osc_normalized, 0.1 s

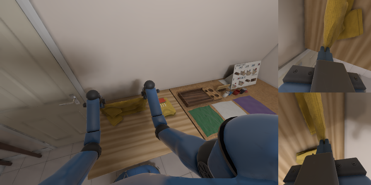R 642 -219 164, 31 0 -95, 95 0 31, 4. L 640 163 163, 31 0 -95, -95 1 -31, 5. Base. Camera 109 -21 819, 67 -18 -72, -26 -97 0

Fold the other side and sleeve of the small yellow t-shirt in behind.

[0.023, -0.003, 0.032, 0.006, -0.023, 0.000, 0.86, 0.022, -0.005, 0.034, 0.010, -0.007, 0.000, 0.87, 0.000, 0.000, 0.000]
